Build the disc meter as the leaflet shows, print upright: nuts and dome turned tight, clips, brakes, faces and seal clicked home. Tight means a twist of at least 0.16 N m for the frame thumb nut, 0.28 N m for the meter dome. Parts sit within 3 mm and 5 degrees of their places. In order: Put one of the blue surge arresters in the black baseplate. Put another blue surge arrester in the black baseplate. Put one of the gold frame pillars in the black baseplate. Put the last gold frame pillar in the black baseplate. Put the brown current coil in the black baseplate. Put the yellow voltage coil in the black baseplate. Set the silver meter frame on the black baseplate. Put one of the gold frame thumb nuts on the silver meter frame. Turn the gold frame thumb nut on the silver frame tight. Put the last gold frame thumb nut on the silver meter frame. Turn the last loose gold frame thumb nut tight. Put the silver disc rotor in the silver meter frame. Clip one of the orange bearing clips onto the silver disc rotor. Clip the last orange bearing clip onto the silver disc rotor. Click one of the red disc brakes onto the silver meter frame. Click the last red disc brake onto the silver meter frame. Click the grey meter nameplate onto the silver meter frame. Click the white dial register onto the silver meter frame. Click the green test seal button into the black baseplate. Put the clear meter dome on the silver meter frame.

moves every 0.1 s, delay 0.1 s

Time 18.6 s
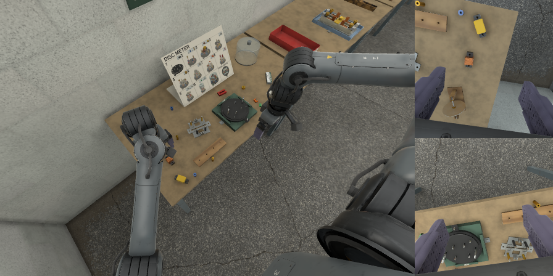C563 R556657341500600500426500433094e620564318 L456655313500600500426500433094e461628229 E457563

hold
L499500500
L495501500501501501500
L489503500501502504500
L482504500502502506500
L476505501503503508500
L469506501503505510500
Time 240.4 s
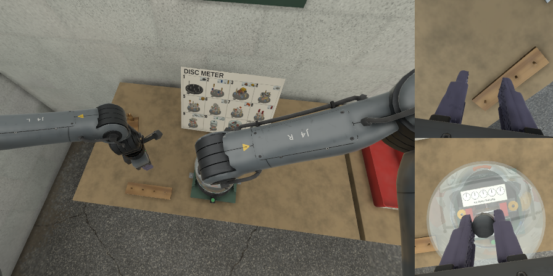C566 R507655294504595530599500488027e566551281 L440675302500600500546500411040e381568280 E507566

R500530500
R500527500e494518503
R500521500e495513502
R500514500e497509501
R501508499e500505500
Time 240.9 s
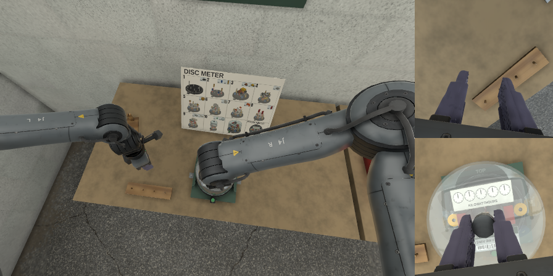C566 R507670294504595530599500488027e563561282 L440675302500600500546500411040e381569280 E507566

R500503500e501503500
Re501501500
hold
hold
R500502500500500500510
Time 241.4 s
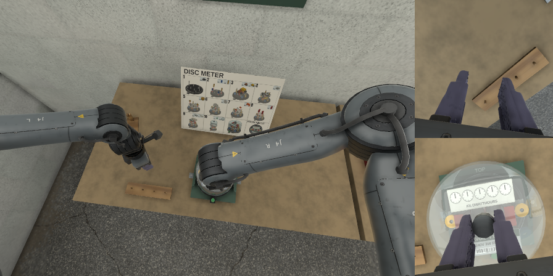C566 R507671294504595530599500488027e563561282 L440675302500600500546500411040e381568280 E507566

R500502500500500500507
hold
hold
R499502500499499500500
R499502500496492501500
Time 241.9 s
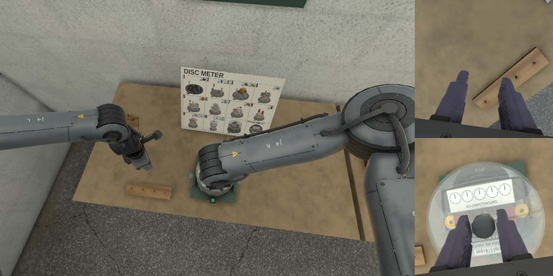C566 R507671294503595530599500489033e564561282 L440675302500600500546500411040e381568280 E507566

R499503499493484500500
R499503499490476499500
R500503500488472498500e509492498
R501503498488472497500
R502503497489474496500
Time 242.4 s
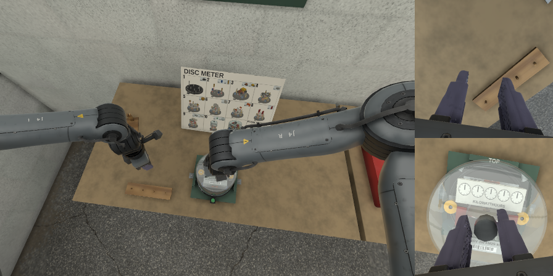C566 R507671294496599513596500527034e569558282 L440675302500600500546500411040e381568280 E507566

R503503497491478496500
R503502498493483496500
R502502500496491497500
R502501501499497499500
R501501501
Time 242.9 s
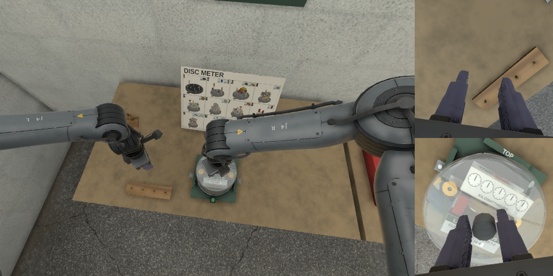C566 R507671293500600500584500555033e565556282 L440675302500600500546500411040e381568280 E507566

hold
R501501501500504500486
R501501501500524500500
R501501500500546500500e508512501
R500501499500555500500
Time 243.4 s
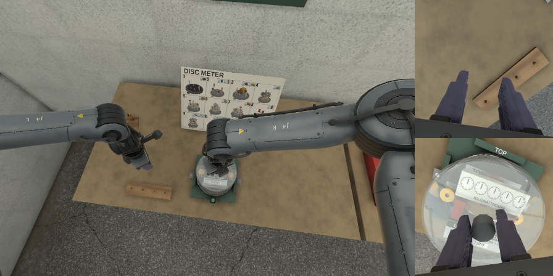C566 R507672294500600500595500532027e566558282 L440675302500600500546500411040e381568280 E507566

R501501499500557500500
R500501499500557500500
R500501499500557500500e507515499
R499500499500557500504
R499500500500556500500
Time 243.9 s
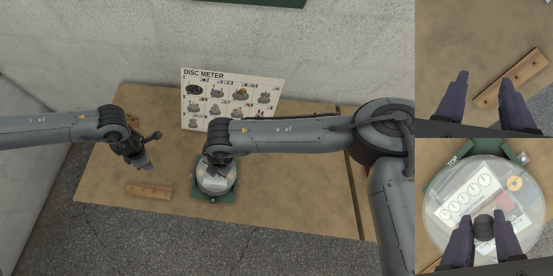C566 R508672293500600500564500423027e571569282 L440675302500600500546500411040e381568280 E507566

R499500500500556501500
R498500501500553501500e505513498
R498500501500534501500
R499500501500513500500
hold
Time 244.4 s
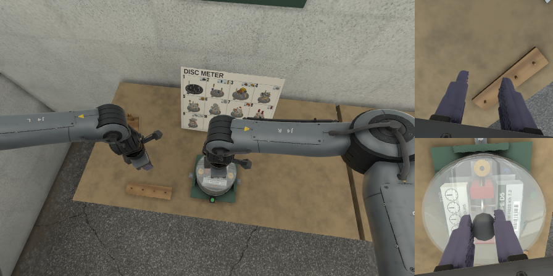C566 R508673293500600500499500400027e573575281 L440675302500600500546500411040e381568280 E507566

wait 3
R499500501500502500510
R499500501500502500508
hold
hold
R500500500
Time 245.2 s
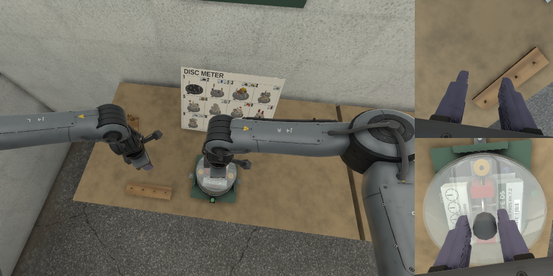C566 R507673293500600500497500400035e573575281 L440675302500600500546500411040e381568280 E507566

hold
R500494500
R500484500e501486501
R505479500500500500540e506481500
R512480499500500500540e512479498
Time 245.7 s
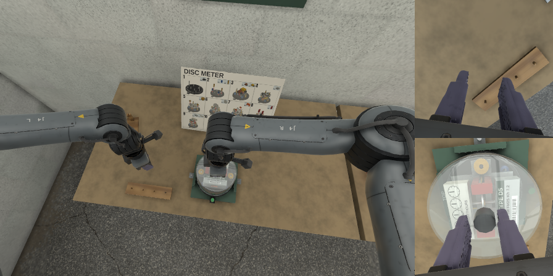C566 R507668293500600500497500400035e573572281 L440675302500600500546500411040e381568280 E507566

R525486496500500500540e523476495
R541493494500500500540e537482489
R552500494500500500540e547491483
R556506493500500500530e549496479
R555510492e547503476
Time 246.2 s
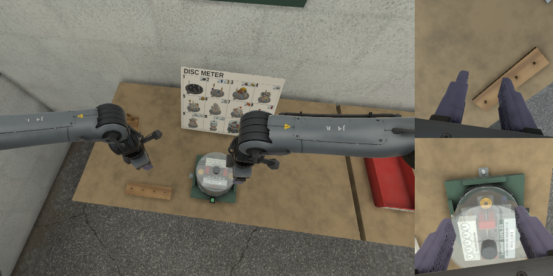C566 R531663290500600500497500400091e594562274 L440675302500600500546500411040e381568280 E507566

R555513493e547510472
R556515492e544509469
R555515492
R551516494
R547514495
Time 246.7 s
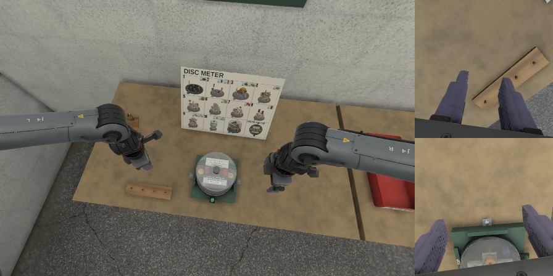C566 R561672286500600500497500400093e618566256 L440675302500600500546500411040e381568280 E507566

R538511495
R527507496
R515504498
R506501500
hold
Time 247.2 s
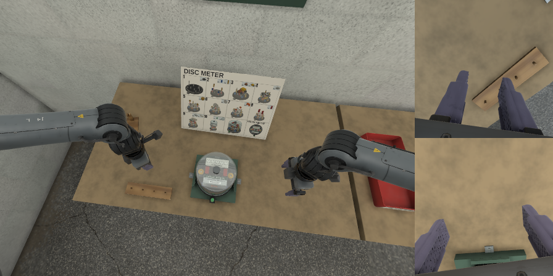C566 R574675284500600500497500400093e625568248 L440675302500600500546500411040e381568280 E507566

hold
hold
hold
hold
hold
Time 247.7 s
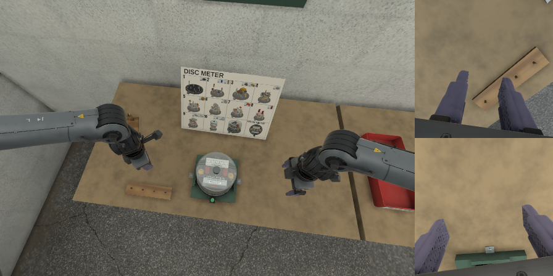C566 R574675285500600500497500400093e625567248 L440675302500600500546500411040e381568280 E507566

hold
hold
hold
hold
hold
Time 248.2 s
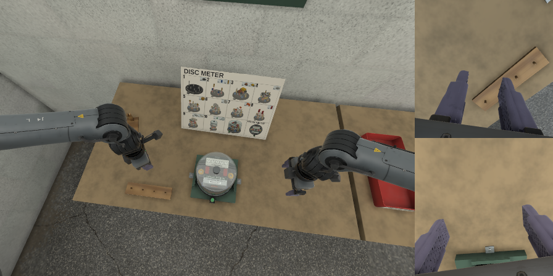C566 R574675285500600500497500400093e625567248 L440675302500600500546500411040e381568280 E507566

done
